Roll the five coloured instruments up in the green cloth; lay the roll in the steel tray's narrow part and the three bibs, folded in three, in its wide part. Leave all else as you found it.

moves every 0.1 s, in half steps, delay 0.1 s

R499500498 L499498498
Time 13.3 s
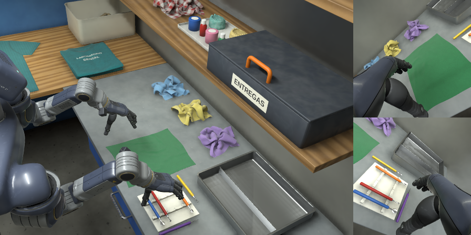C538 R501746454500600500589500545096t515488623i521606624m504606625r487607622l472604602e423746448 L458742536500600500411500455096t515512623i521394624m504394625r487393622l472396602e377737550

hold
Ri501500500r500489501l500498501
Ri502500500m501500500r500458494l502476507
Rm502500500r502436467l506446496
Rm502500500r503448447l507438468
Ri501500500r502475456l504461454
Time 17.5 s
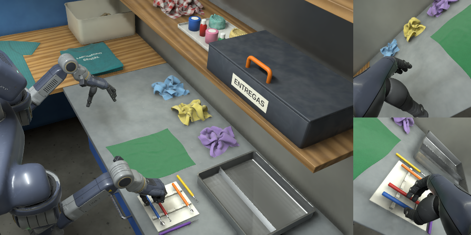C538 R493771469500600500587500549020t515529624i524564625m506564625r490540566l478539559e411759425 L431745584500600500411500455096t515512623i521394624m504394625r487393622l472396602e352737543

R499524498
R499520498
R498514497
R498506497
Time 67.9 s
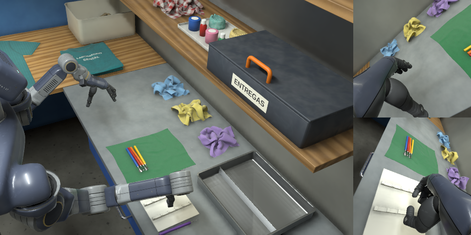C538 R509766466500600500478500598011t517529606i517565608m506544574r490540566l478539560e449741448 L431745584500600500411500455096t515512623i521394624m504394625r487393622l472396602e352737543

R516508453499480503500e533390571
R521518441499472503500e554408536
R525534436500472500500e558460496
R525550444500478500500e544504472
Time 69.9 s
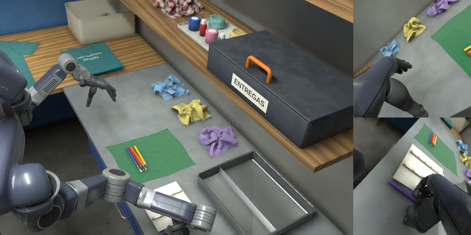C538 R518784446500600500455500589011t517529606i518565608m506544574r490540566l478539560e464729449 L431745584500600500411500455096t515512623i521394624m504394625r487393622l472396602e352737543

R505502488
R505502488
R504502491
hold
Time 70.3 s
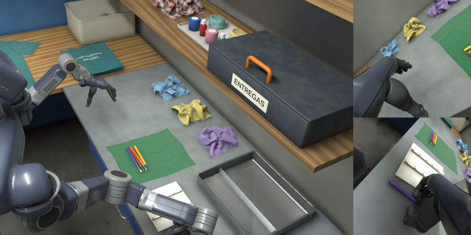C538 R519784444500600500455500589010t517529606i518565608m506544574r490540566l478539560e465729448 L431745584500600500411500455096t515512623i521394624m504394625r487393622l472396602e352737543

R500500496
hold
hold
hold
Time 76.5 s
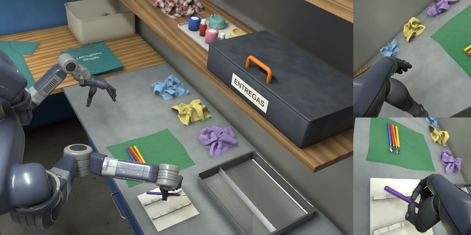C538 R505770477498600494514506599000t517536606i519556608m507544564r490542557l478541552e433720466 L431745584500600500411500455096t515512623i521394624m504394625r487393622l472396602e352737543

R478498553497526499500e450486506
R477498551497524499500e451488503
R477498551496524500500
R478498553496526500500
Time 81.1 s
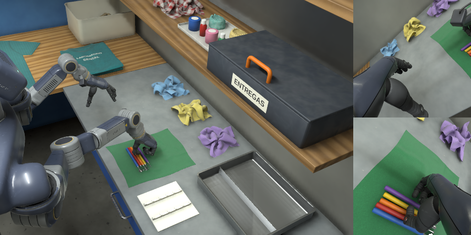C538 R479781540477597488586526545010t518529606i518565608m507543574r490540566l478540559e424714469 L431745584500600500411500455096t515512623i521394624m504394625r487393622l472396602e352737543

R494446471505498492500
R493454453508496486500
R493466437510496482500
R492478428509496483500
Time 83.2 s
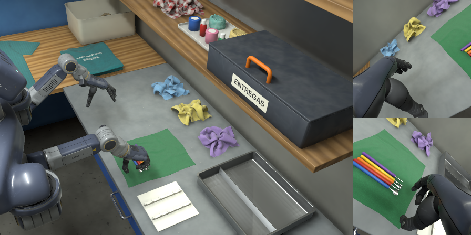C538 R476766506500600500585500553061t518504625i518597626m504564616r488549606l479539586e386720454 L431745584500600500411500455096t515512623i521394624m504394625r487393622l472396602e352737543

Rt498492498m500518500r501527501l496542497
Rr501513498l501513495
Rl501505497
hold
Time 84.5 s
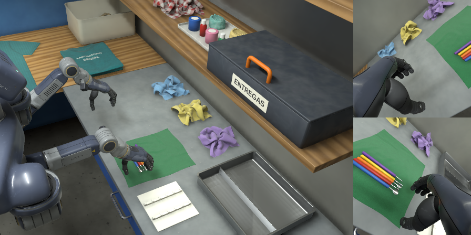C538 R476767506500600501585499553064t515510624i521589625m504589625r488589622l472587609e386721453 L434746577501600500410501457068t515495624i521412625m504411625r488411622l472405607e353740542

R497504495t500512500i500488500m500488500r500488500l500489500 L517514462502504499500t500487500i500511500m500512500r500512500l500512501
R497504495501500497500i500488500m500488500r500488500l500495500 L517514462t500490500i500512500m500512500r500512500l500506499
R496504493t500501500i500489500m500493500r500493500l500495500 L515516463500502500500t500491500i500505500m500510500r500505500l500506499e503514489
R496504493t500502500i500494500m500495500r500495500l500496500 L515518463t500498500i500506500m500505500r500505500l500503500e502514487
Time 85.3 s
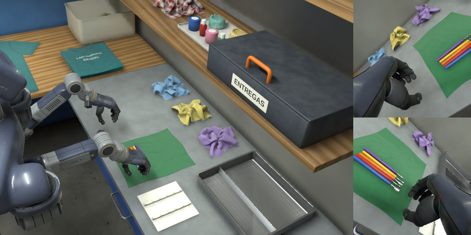C538 R475769504502600501584498554030t516525624i521569625m504570625r488571622l472572609e385723451 L443755561502600501408502460030t515476624i521431625m504431625r488430622l473428609e356749533

R495506496t500505500i500498500m500499500 L513526467t500499500
R494506494t500498501i500502501 L512528470t500503501m500499500
R497508495 L511530472i500499500m500499500
R499510494i500501500 L511532475
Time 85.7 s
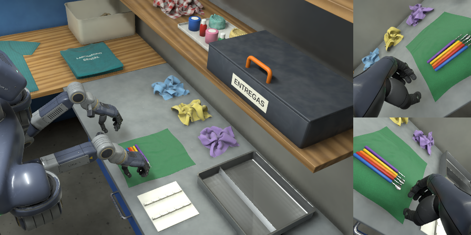C538 R474771503502600502584497554028t515526625i521569626m504569625r488570622l472572609e384725449 L445762555502600501408502460029t515475624i521431625m504431625r488430622l473428609e358753527

R497512495 L509534476e501516469
R497512495 L508536479e498516469
R498514497 L505538485
R499516498 L503538489
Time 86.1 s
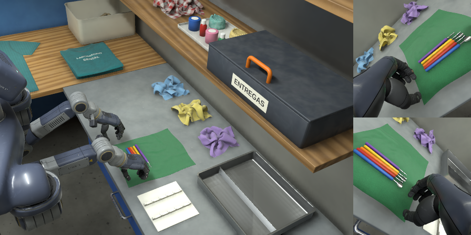C538 R474774503502600502584497554030t515524625i521569625m504569625r488570622l472572609e384726448 L447770551502600501408502460030t515476624i521431625m504431625r488430622l473428609e358757519

R499516498 L500534493
R499516498 L500528496
R499512498 L499520498
R498508497 L499512498
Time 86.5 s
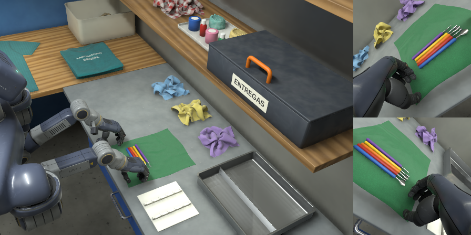C538 R474778503502600502584497554030t515524625i521569625m504569625r488570622l472572609e384728447 L448777550502600501408502460030t515476624i521431625m504431625r488430622l473428609e358759514

R498504497 L499506498
hold
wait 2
R499502498 L498500497
R499504498 L498502497
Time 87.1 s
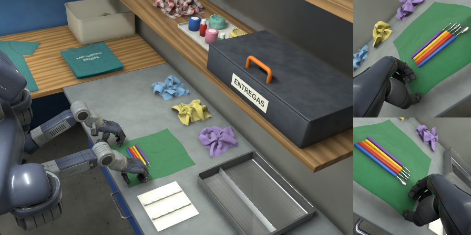C538 R474779503502600502584497554030t515524625i521569625m504569625r488570622l472572609e384729447 L448778550502600501408502460030t515476624i521431625m504431625r488430622l473428609e358760512

R501506497 L501504497
R501508497 L501506497
R501510497 L499506498
L499506498
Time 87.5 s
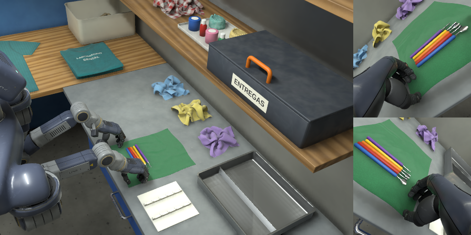C538 R474779503502600502584497554030t515524625i521569625m504569625r488570622l472572609e385729447 L448779550502600501408503460030t515476624i521431625m504431625r488430622l473428609e358760511

R501508497
hold
Lt500501500
hold
Lt500502500
L502504499
Lt500502501
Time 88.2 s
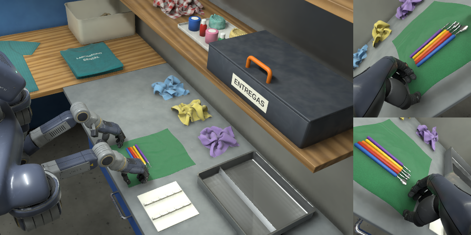C538 R474779503502600502584497554030t515524624i521569625m504569625r488570622l472572609e385729447 L447779550502600501408502460029t515475624i521431625m504431625r488430622l473428609e358760511

hold
Rt500500499
R502510499497500502500 L502506499498500504500
R502510499492500507500 L503508501496500509500
R503508498492500507500t500499500l500499500 L503506501498500508500
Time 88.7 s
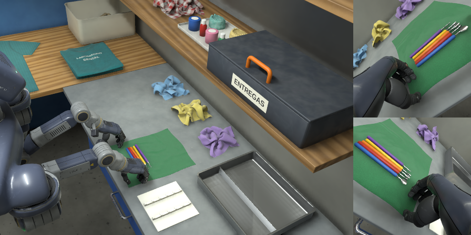C538 R474779503500600500584500554030t515524624i521569625m504569625r488570622l472572609e386728449 L448779550500600500408500460029t515475624i521431625m504431625r488430622l473428609e359759515

Rt500504500i500498500r500495500l500494500
Rt501510499i500496500m500499500 L499504498
R500508496t501514497i500493499m500497499 Lt500499500i500498501
Rt500497501i500502501m500501501r500504500l500505500
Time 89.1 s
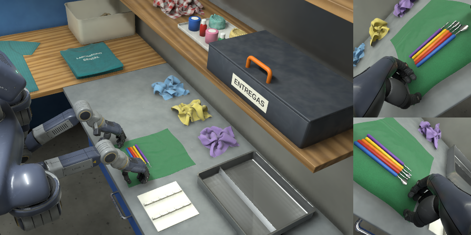C538 R474779503499600498584502554023t515530623i521567625m504568625r488565622l472567609e387727450 L448779550498600499408498460030t515477625i521432625m504431625r488430622l473428609e359759516

Rm500502501
R497508495499500503500i500504501 Li500497501m500499501
Ri500504501
Ri500504500m500502500
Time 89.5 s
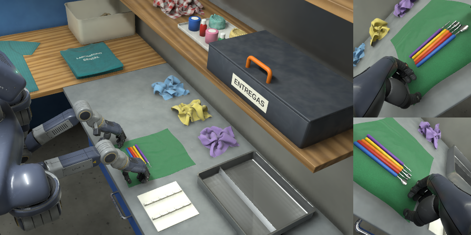C538 R474779503499600499584502554027t515525624i521567625m504568625r488570622l472572609e387727450 L448779550498600499408498460029t515476625i521432625m504431625r488430622l473428609e359759516

Rt500504500i500499500m500499500r500497500l501497500 Lt500496499i500501500m500503500r500503500l500502500
R501508497t500506500i500496500m500496500r500495500l501495500 L500506500499500503500t500493500i500505500m500505500r500505500l500505500
R502508499498502504500i500497501r500495500 L503508501498500504500i500505500m500505500r500505500
Rt500506500i500496501m500496501r500494500l500495500 Li500505500m500505500r500505500l500505500
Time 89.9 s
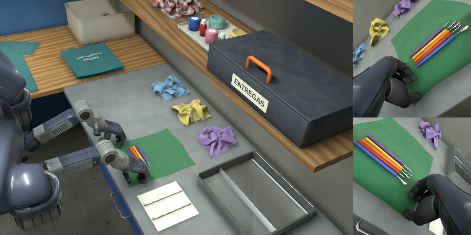C538 R474779503498600499584502554022t515529625i521566625m504566625r488566622l473568609e387727450 L449779550498600499408498460021t515470625i521435626m504434625r488434622l472432610e359759517

R501508497t500505500i500495500m500496500r500494500l500495500 L499506498t500495500i500506500m500505500r500505500l500506500
Rt500505500i500495500m500495500r500494500l500495500 L499506498t500495500m500505500r500505500l500506500
R500508496t500505500i500494500m500495500r500494500l500494500 L499506498t500494500i500507500m500506500r500505500l500506500
R500508496t500505500i500494500m500495500r500494500l500495500 L499506498t500494500i500501500m500506500r500505500l500506500
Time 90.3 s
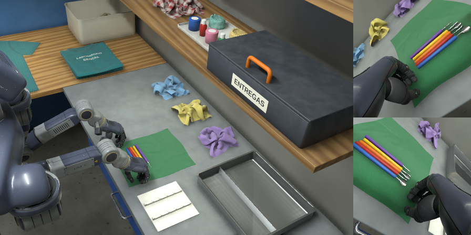C538 R475779504498600499585503553013t515534625i521563626m504562625r488560622l473563609e387727451 L449779551498600499408497460012t515466625i521438626m504439626r488439622l472438610e360758517

R500508496t500505500i500493499m500495500r500494500l500494500 L499506498t500494500i500500499m500506500r500505500l500506500
R500508496t500505500i500491499m500495500r500494500l500494500 L499506498t500494500i500500499m500506500r500505500l500506500
R500510496t500505500i500496499m500495500r500494500l500494500 L500504500t500493499m500506499r500505500l500506500
R498508497t500506500m500495500r500494500l500494500 Lm500501500r500505500l500506500
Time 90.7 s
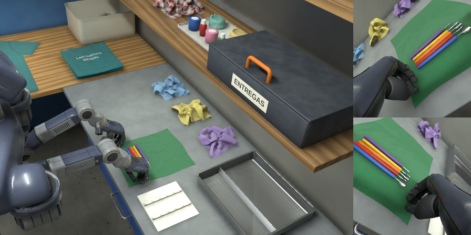C538 R476779504498600499585503553002t515540625i522559627m504556625r488552622l472555610e388727451 L450779551497600498408497460002t515459625i521439625m504445626r488445622l472446610e360758518

R498508497t500506500m500495500l500494500 L499504498t500495500r500506500
Rm500495500 Lt500497499i500501499m500501499r500501500l501499499
Rt500504499m500494499 Lt501487494i500508498m500505498l501497499
Rt501511496i499491498m500495498 L499504498t503475488i499516495m500510496r500501500l500499500
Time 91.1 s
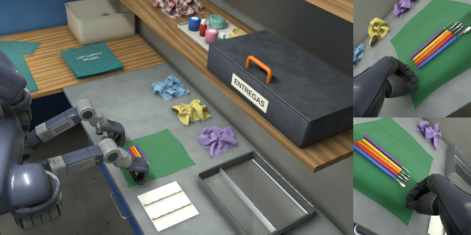C538 R476779504498600498585503553000t515545625i521558626m504551626r488547622l472549610e388727451 L450779551497600498408497460000t516452624i521440625m504447625r488449622l473449609e360758519

Rt502522491i499485495m501492496 L497504499t503472486i499518494m501511496
Rt503532484i498480492m501490494 Lr500502500
hold
L498506497t503478488
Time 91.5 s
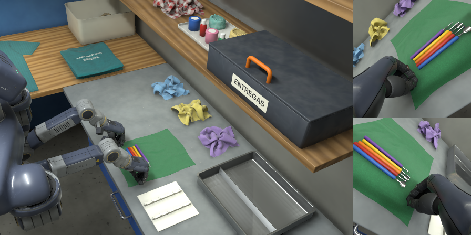C538 R475779505497600499584503554000t514549624i516558626m504548624r488547622l472549610e388727451 L450779551498600498408497460000t516446622i522440626m505451624r487451622l472449609e360758519

Rm501492496
hold
hold
hold
hold
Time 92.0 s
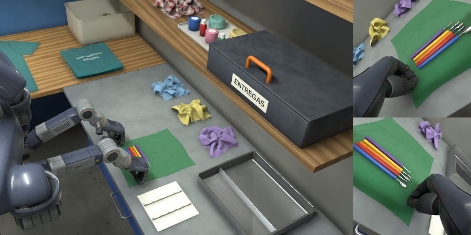C538 R475779504497600499584503554000t515550624i517558626m504548625r488547622l472549610e388727451 L450779551498600498409497460000t516446622i522440626m505451624r487451622l472449609e360758519

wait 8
R499500498500500500500 L499498498500500500500
hold
R501500497 L501500497
hold
hold
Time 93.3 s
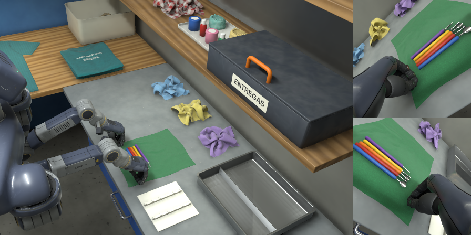C538 R475779504497600499584503554000t515550623i517558626m504548625r488547622l472549610e388727451 L450779551498600498409497460000t516447622i522440626m505451624r487451622l472449609e360758519

R501502495t504525487i503480492m500494496r500501500l500502500 L498502497t502481489i498516494m500505497r500498500l500499500
R500506493497500499500t502507496i503491496m499506500r499511501l499507501 L498504497501500502500t500498497i499505497m499493500r499490501l498491501
Rt500481501i502509500m499523503r499522501l498524501 Lt500518502i500491499m499477503r499476502l499481501
R497504499500500500500t500468501i501521500m500524502r499526500l500526500 L498502497t499531503i500485500m499475503r500476500l500478500
R497502499502500499500i501520500m500517501r501519499l501519499 L498500497502500499500i500484500m500482501r501483499
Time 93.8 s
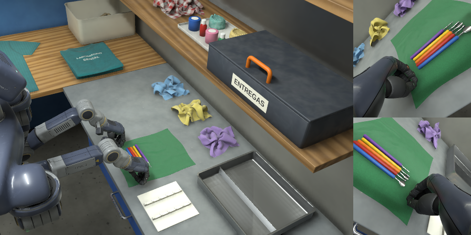C538 R476779504498600498584503553000t515548623i520558626m503554625r487557623l471557611e388727451 L450779551497600499409497460000t516449621i522439625m504446624r487441623l470441610e360758518

Rt500481500i501519499m501515499r501510499 Lt499523501i498484501m500484500l501492499
R501502497501500497500i501512499m501512499r501504499l501505499 L502500499502500499500i498489500m500486500r500497499l501494499
R501500497t500497500i501508499m501512499 L502498499i498492500m500489500
R501498497 L499498498501500497500t500502500m500493500
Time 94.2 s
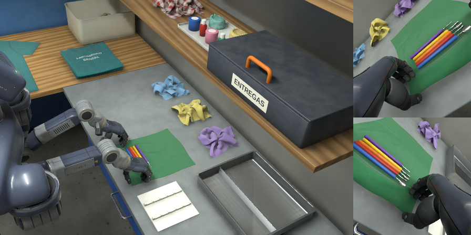C538 R475779504499600499584502554043t515519624i521579625m504575625r488576622l472576610e388728450 L449779551498600500409498460042t515481625i521423625m504424625r488424622l472424610e360759517

R501496497502498499500i500502500m500503500 Li500498500
Rm499496501 L499496498i501504501m500503501
R501498497502500499500i499496501m499495501 L499496498502500499500i501506501m500505501
Ri499494501m500495501 L500498500m500505500
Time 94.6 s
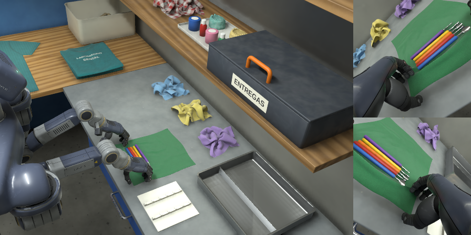C538 R476779504500600499584500554049t515517624i522582625m504580625r488577621l472579609e387728450 L450779551499600500409499460048t515483625i520420625m504419625r487424622l472421609e360759516

R501500495 Lm500503500
R500502496i500497500m500499500 L500502500
R501504497 L499504498m500501500
hold
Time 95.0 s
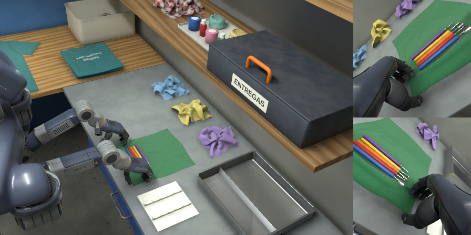C538 R476779503500600500584500554044t515517624i521576625m504577625r488577621l472579609e388728450 L450779552500600501409500460044t515483625i521424626m504423625r487424622l472421609e360759516

hold
hold
R498504497 L501502497i500501499
R498506497 L501504497
R498510497 L499504498
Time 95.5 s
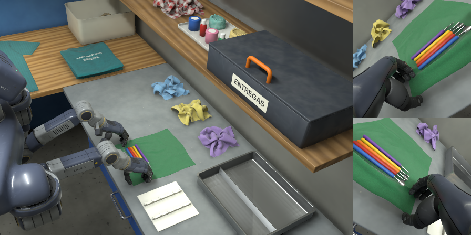C538 R476779503501600500584500554044t515517624i521576625m504576625r488577621l472579609e388728450 L450779552500600501409500460044t515483625i521424625m504424625r487424622l472421609e360759516

R499512498 L499506498
hold
R498510497
hold
Lm500501500
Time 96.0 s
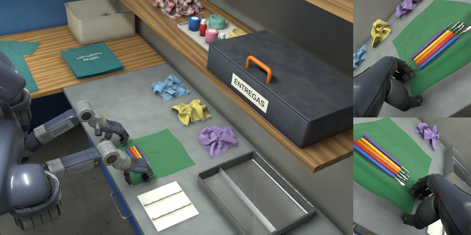C538 R476779503501600500584500554044t515517624i521576625m504576625r488577621l472579609e388729450 L450779552500600501409500460044t515483624i521424625m504423625r487424622l472421609e360759516

Li500499501
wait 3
Rt500508500i500492500m500492500r500492500l500491500 Lt500491500i500508500m500508500r500508500l500509500
R500512496500500500500t500511500i500488500m500488500r500488500l500488500 L499508498499502498500t500497500i500503500m500503500r500506500l500506500
Rt500512500m500491500 Lt501486498i500507499m500503500r500506500l500505500
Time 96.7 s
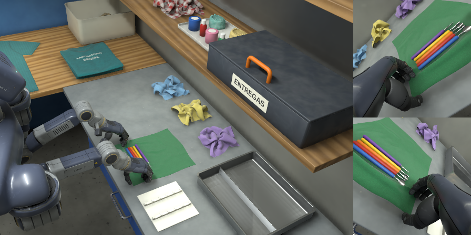C538 R476779503501600500584500554043t515517624i521575625m504576625r488575621l472577609e388729450 L450779552500600501409501460042t515482625i521425626m504425625r487425622l472423609e360759516

R500512496t501509499i500498500m500498500r500497500l500498500 Lt502474493i500513497m500505498r500504500l500504500
R502510499t502522495i500493498m500497499r500497500l500497500 L503506501t503467489i500516495m500508497
R504510500501500497500t503533489i500487495m500493497 Lt503473490i500514496m500509497r500503500l500504500
R504506500t504534488i499486495r500497500 Lt501487495i500509498m500508499r500504500l500504500
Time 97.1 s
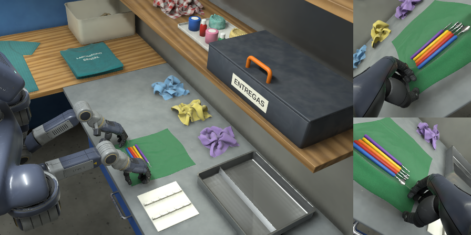C538 R476779503500600500584500554030t515522625i521565625m504568625r488566622l472568609e387728450 L449780551501600500408501461009t516459620i521439623m504431624r487432622l472430609e359759515

Rt502520492i499489497m500494499r500497500l501497500 Lt498519508i500493504m500499503r500502500l501502500
R497502495t501509497i499493499r500497500l501497500 Li500493503m500500503
R498504497t501507498i500493499r500496500l500496500 L498502497t499510505i500495502m500498502r500503500l500503500
R500508496t501503500i500494499m500498501r500496500l500496500 L499506498t499507502i500495501m500501501r501500500l500499500
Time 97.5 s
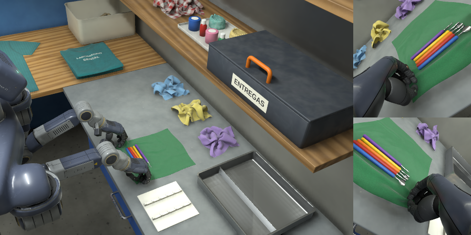C538 R476780503501600500584499554000t516546619i520558623m504560623r488562622l473564609e387729449 L450780552501600500408501461011t516464622i521440624m504435624r487435622l473433609e359759515

Rt500499501i500496499m500499501r500496500l500496500 Lt500506502i500497501l500499500
Rt500496502i500497500m500500501r500497500l500497500 Lt500507502i500496501m500502501r500499500
Rt500494503i500498501r500497500l500497500 Lt500508502
R498508497t500494503i500500501m500501501 Lt499508502
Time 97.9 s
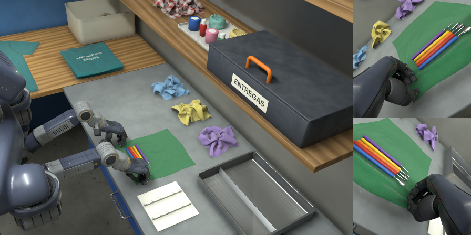C538 R476780503502600501584498554000t516544620i521558624m504559624r488557622l472559609e387729449 L450779552502600501408502460015t515466624i521436625m504435625r488435622l473433609e359759515

Rt500495502 Lt499509502i501498501
Rr500499500l500499500 Lt499510502
Rt500496502r500499500l500499500
L498512497498498504500t499511501
Rt499495502 L498512497497498506500i500499500m501500500
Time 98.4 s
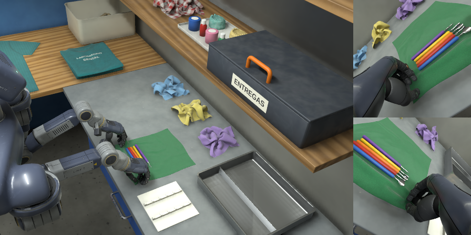C538 R476779503502600501584498554003t516540623i521557624m504560624r488555622l472557609e387729449 L450779552501600500408501460017t515468624i521435626m504436625r487435622l473433609e360759515

Rr500499500l500499500 L498510497t499512501
Rm500500501
L498508497t500506501
Lt500504501
hold
